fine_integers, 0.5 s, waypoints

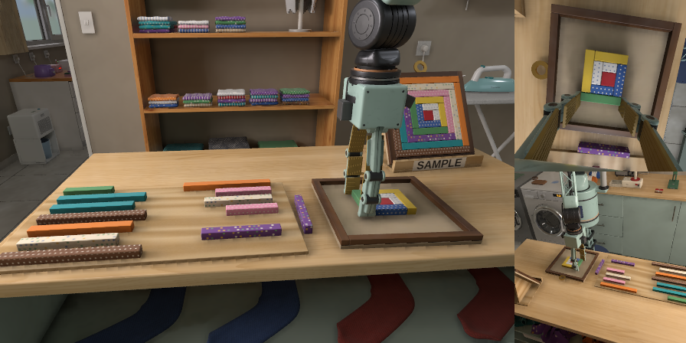R 728 288 35, 0 0 -100, -100 4 0, 88. Base. Camera 105 560 371, 91 -7 -40, -8 -100 0
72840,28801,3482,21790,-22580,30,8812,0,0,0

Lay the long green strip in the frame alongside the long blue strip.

72911,28741,3420,21791,-22588,37,10331,0,0,0
